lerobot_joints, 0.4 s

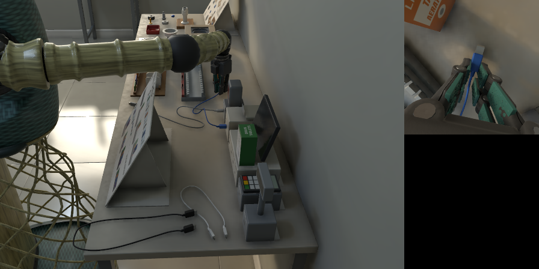R joints 88 -2 72 62 95 71 -146, 844 232 36, 5 3 -100, 50 -87 0, 14. Torso joints 727. Base. Camera 393 -1217 853, 20 79 -58, 97 -24 1
{"j1.pos": 88.2, "j2.pos": -1.8, "j3.pos": 72.5, "j4.pos": 61.7, "j5.pos": 95.0, "j6.pos": 70.9, "j7.pos": -146.3, "grip.pos": 12, "t1.pos": 727.1, "forward.pos": 0.0, "left.pos": 0.0, "turn_left.pos": 0.0}

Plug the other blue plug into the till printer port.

{"j1.pos": 95.9, "j2.pos": 4.9, "j3.pos": 74.1, "j4.pos": 76.1, "j5.pos": 94.3, "j6.pos": 71.2, "j7.pos": -137.0, "grip.pos": 7, "t1.pos": 727.4, "forward.pos": 0.0, "left.pos": 0.0, "turn_left.pos": 0.0}
